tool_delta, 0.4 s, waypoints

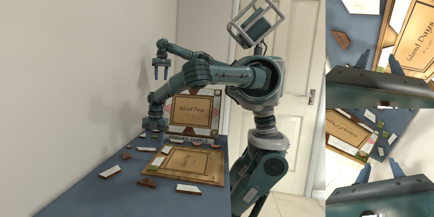R -9 67 1428, -1 100 -4, -88 -2 -47, 54. L -25 346 992, 0 100 0, 97 0 -26, 54. Base. Camera 430, 1 18 98, 100 -4 0

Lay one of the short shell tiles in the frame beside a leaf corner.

R475536652498503500500 L500499500500500500500 B500500500
